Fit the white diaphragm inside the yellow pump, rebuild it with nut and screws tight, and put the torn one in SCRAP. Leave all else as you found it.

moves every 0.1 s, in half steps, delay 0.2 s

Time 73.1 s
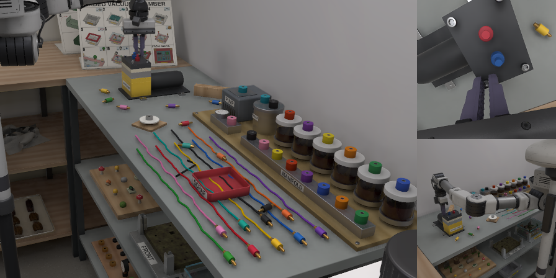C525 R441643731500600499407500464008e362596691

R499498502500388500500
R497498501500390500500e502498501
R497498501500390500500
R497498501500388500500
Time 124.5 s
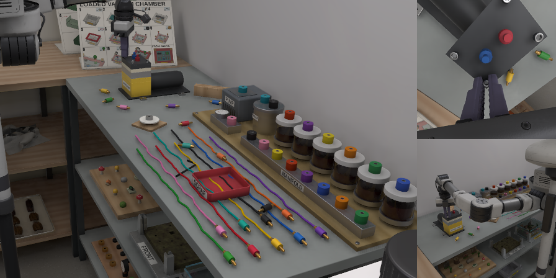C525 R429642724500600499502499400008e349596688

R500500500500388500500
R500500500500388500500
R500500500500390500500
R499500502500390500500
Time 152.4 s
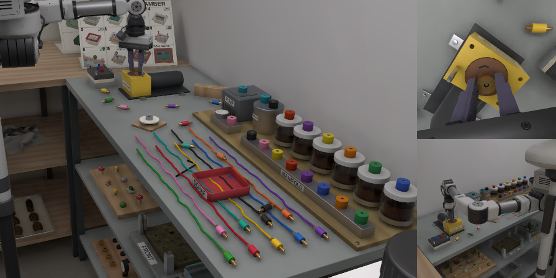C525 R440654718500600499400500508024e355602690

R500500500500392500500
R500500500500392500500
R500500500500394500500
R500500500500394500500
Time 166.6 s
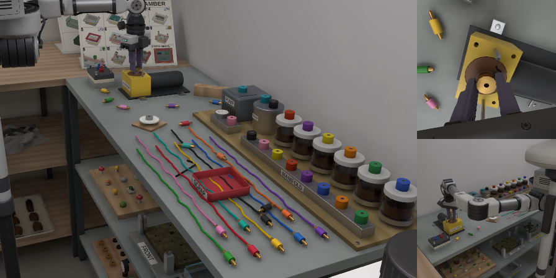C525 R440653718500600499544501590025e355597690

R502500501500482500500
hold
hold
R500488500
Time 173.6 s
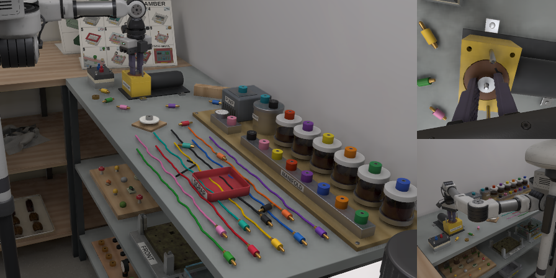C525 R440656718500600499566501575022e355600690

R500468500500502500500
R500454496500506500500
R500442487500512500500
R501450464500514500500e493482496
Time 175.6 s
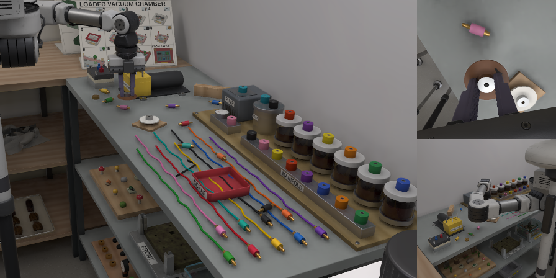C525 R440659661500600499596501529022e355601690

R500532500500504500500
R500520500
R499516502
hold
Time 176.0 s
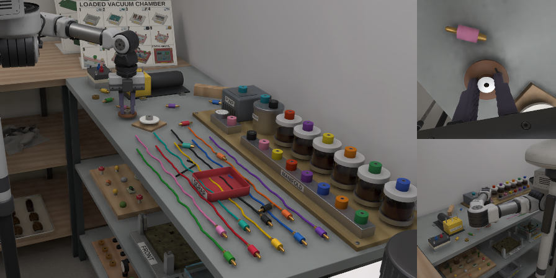C525 R440673661500600499598500521022e355607690

hold
R500502500500500500514
R500500500
hold
hold
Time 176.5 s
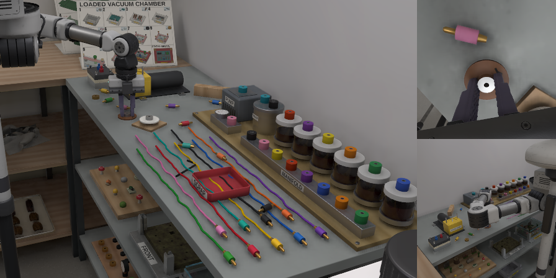C525 R440674661500600499598500521022e355608690

hold
hold
hold
R500482500
R503462499
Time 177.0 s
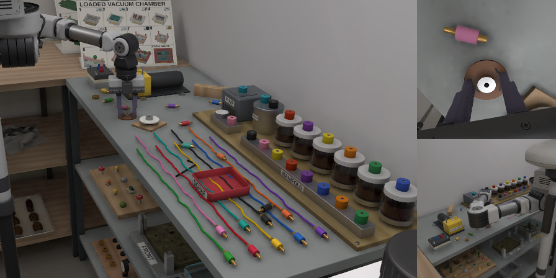C525 R440674661500600499598500521036e355608690

R511444492500498500500
R521438482500496500500
R543452466500494500500e560480511
R562474451500494500500e586490513
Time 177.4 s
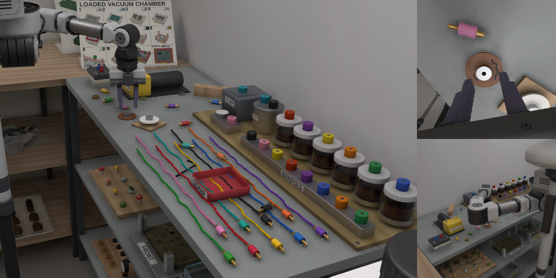C525 R441665660500600499597500522036e356604690

R570490444500494500500e601498510
R567498445
R546504459500496500500
R525512477
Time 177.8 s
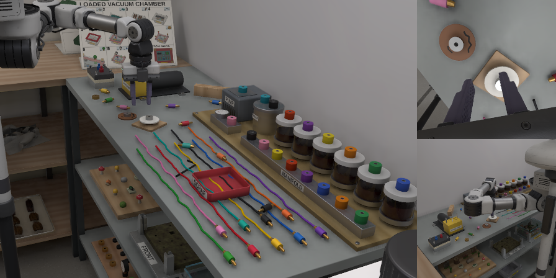C525 R454659650500600500596500527036e372601692

R511508492
hold
hold
R500512500
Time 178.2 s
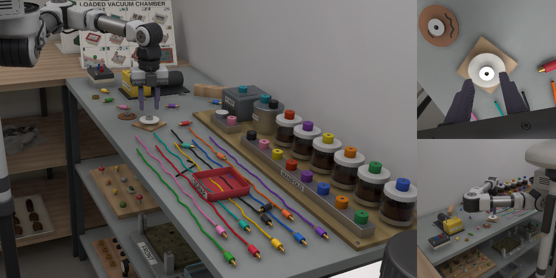C525 R459661645500600500596500528036e383601692

R499524502
R499528502
R499526502
R500524500
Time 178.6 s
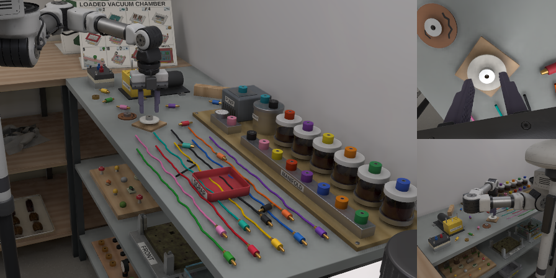C525 R459664645500600499596500528036e383603692

R500520500
R500512500
R500504500
hold
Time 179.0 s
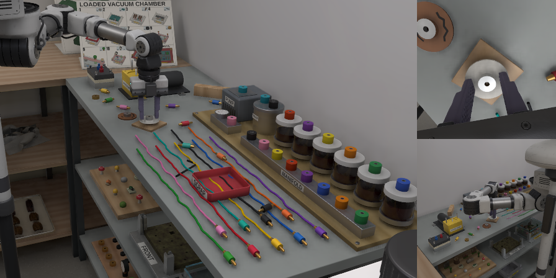C525 R459669645500600499596500528036e383605692

R500500500500500500494
hold
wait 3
R500500500500500500494
hold
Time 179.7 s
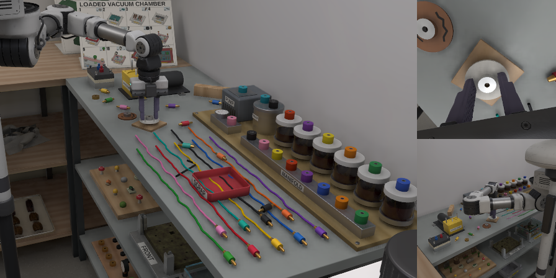C525 R459669645500600499596500528030e383605692

R500500500500500500494
hold
hold
hold
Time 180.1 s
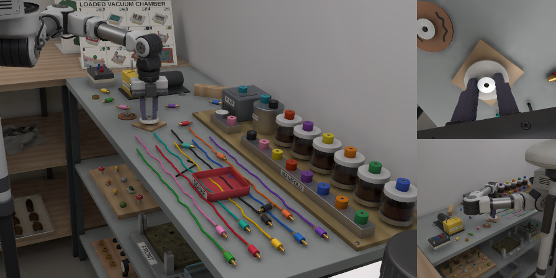C525 R459669645500600499596500528023e383605692

hold
R500490500
R500476500
R500460500500494500500
R502444501500490500500
R499426506499484502500
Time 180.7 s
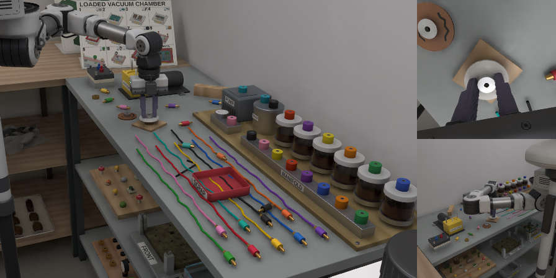C525 R459666645500600499596500529023e383603692

R496412516499480502500
R491414536500478500500e472460497
R485426555500478500500e458474498
R481450576500478500500
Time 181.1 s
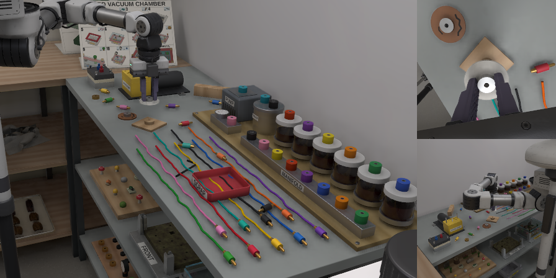C525 R459652647500600499592501539023e381596692

R478472590500478500500
R474490597500476500500
R473498599500476500500
R473500599502478501500
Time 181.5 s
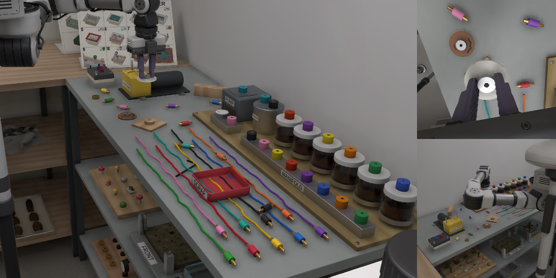C525 R455640662500600499585500553023e371592692

R473500599502478501500
R473502599502478501500e469508495
R473502599500478500500e475510496
R474500597500478500500e479504496
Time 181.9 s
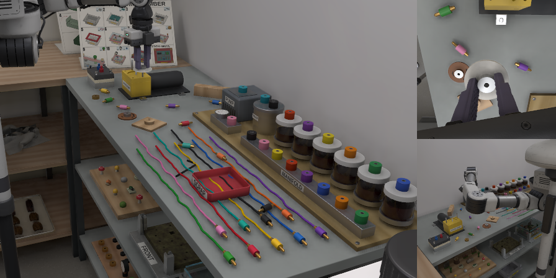C525 R449639684500600499574501567023e361592690

R474500597502478501500e486502497
R475504591502478501500
R479512579502480501500
R485528555502484501500
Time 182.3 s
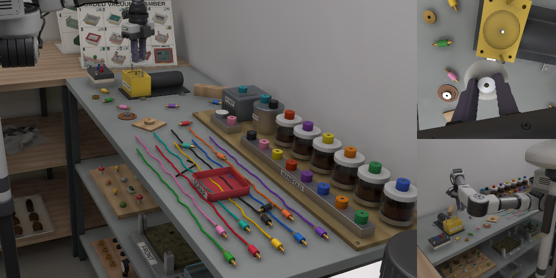C525 R443639705500600499562501579023e356593690

R491542534500488500500
R496542516500492500500
R500532504
R501516498
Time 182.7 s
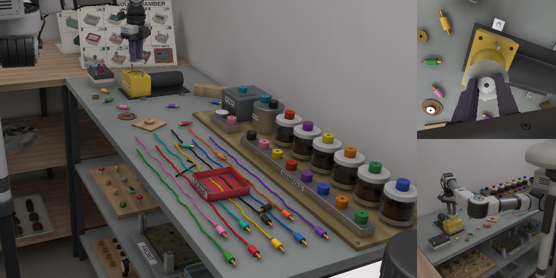C525 R440645718500600499551501586023e356596690

hold
hold
hold
R500506500
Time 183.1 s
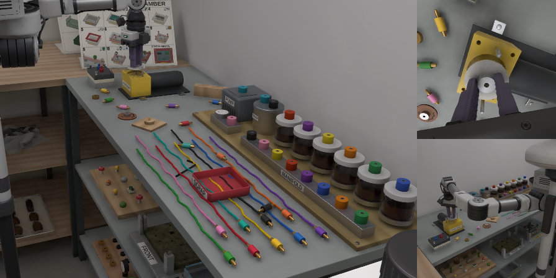C525 R440649718500600499550501587023e356598690

R498512499500498500500
R498516499
R500516500
R500518500
R500518500
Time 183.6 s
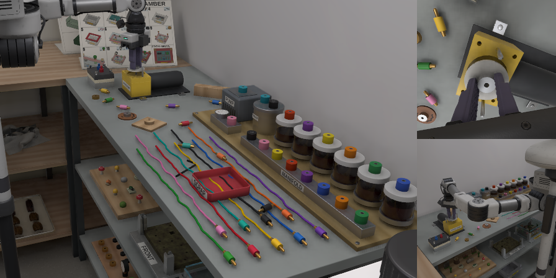C525 R440652718500600499549501587023e355599690

R500518500
R500516500
hold
hold
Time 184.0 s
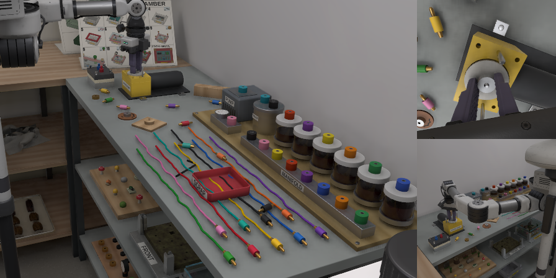C525 R440655718500600499549501587023e355601690

R500502500500500500513
R500500500
hold
hold
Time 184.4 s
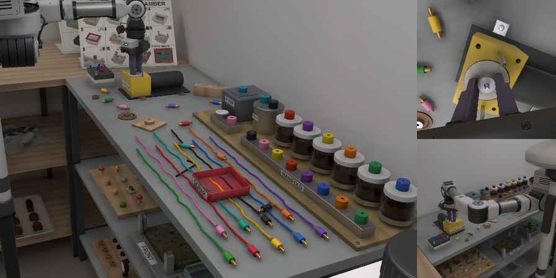C525 R440656718500600499549501587023e355601690

hold
hold
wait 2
R499484502
R500466500
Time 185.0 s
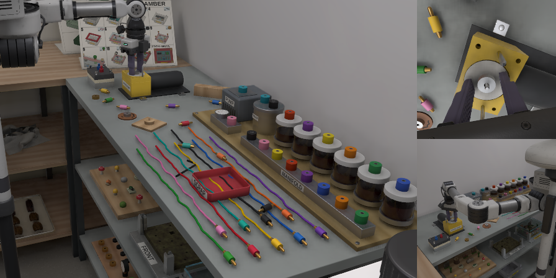C525 R440656718500600499549501587036e355601690

R498446499500498500500
R493436496500496500500
R477442488500496500500
R460456477500496500500
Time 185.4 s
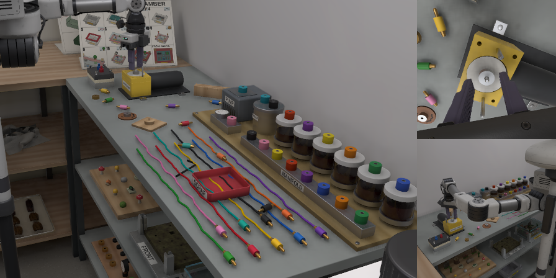C525 R440649718500600499549501587036e355598690

R441476467500494500500e440494480
R425490459500492500500e424504472
R416498454498492499500e415510465
R416502454498494499500
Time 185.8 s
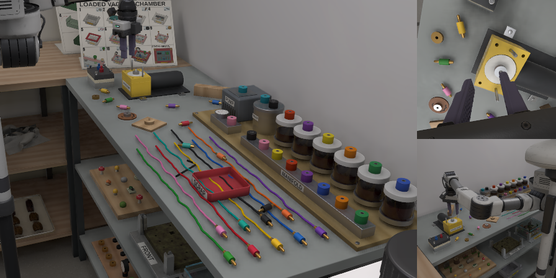C525 R431640714500600500545500589036e347593687

R424516456499494502500
R434532461499494502500
R452554475497494501500
R472576485498492499500
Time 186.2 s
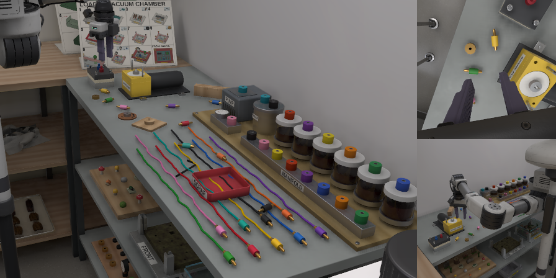C525 R414641704500600500541500591036e329595679

R488588494500492500500
R496586498500494500500
R500568500499496502500
R500544500
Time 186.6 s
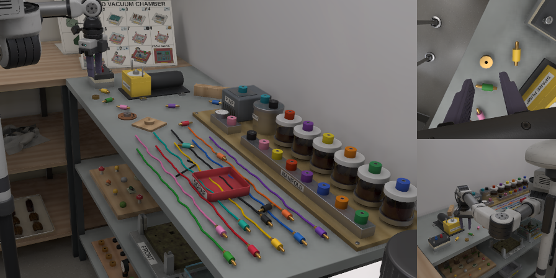C525 R407656700500600499535500593036e321603674

R500520500500498500500
hold
R500500500
hold
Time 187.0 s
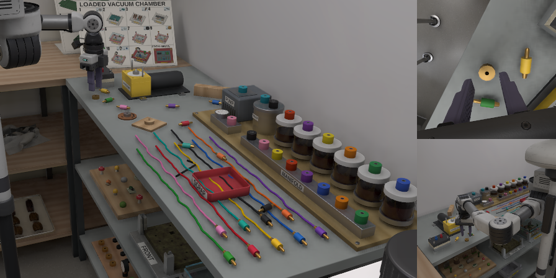C525 R407666700500600499533501594036e321607674

R500502500
R500512500
R500524500
R500528500e503524499
R500528500e503522499
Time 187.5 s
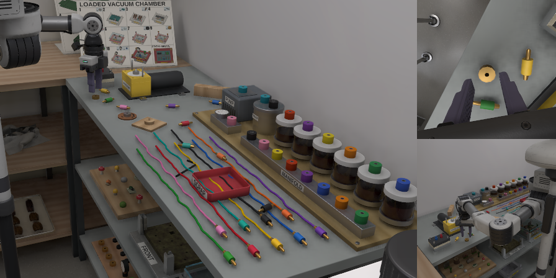C525 R407668700500600499533501594036e321608674

R500524500
R499520502
R500512500
hold
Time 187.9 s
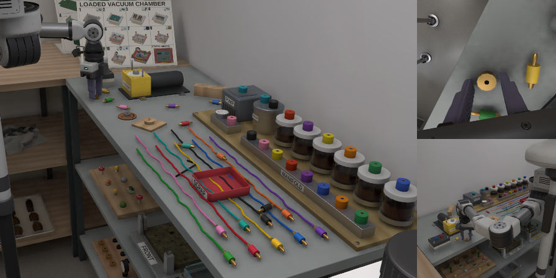C525 R407674700500600499533501594036e321612673

hold
R500500500502500501464
hold
hold
hold
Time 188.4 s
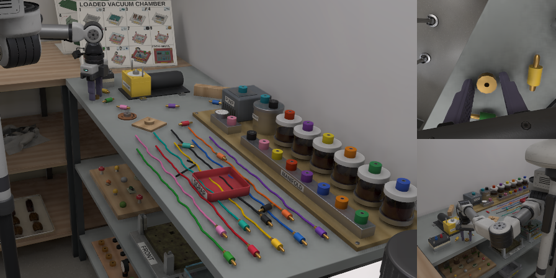C525 R407675700500600499533501594036e321612673

hold
hold
hold
hold
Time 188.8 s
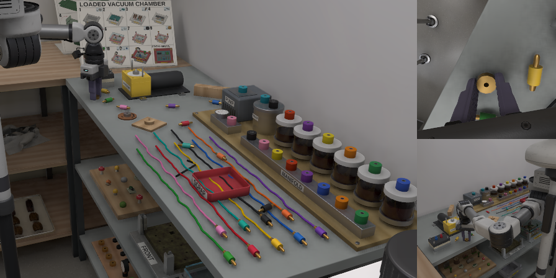C525 R407675700500600500533501594024e321612673

R500484500
R500466500
R500440500498498499500
R500418500498496499500
R505406503500494500500
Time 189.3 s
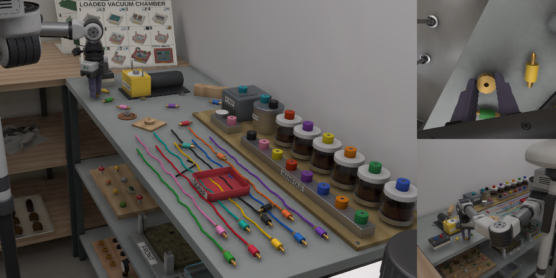C525 R407671700500600500533500594024e321611674

R512406506500494500500
R528414515500496500500
R545426526500496500500
R565448536500494500500
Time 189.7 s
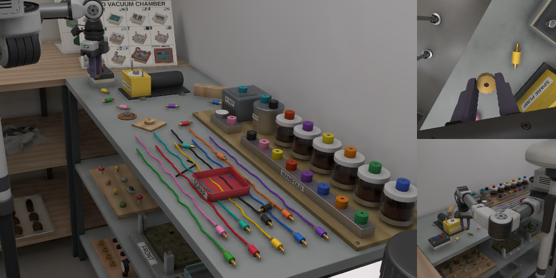C525 R408650701500600499529501596024e324598676

R577468542500494500500e577486542
R584484546500496500500
R584496546500496500500
R575508541503496499500
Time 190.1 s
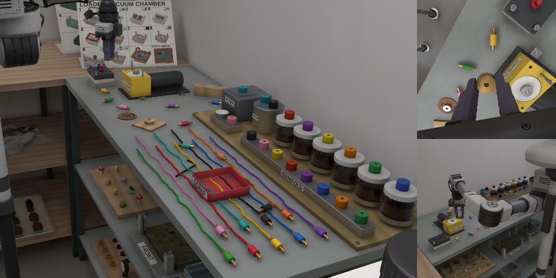C525 R421640708500600499526501597024e336594682

R561518534503496499500
R540536523
R522548514501496498500
R508544506
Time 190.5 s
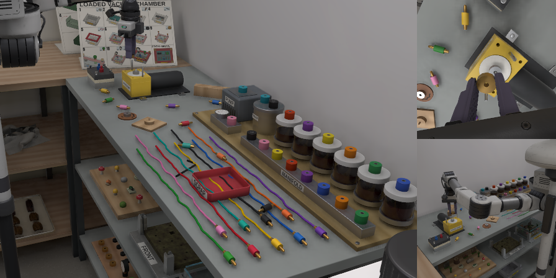C525 R437641716500600499523501597024e353593689

R502530501
R500516500
hold
hold
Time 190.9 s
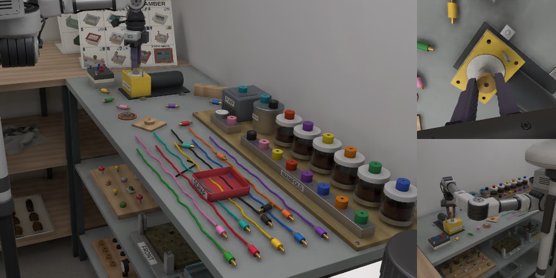C525 R440650718501600499521501598024e355597690

hold
R499504497
R501510498
R500516500
R500516500
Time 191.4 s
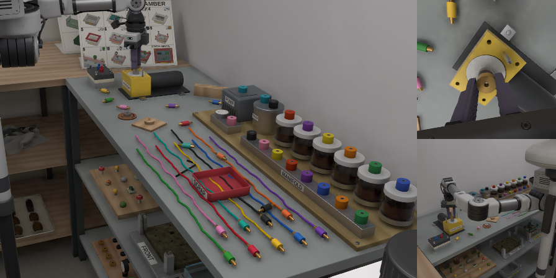C525 R440651718501600499521501598024e355598690

hold
hold
R500504500499540502500
R500504500500580500500
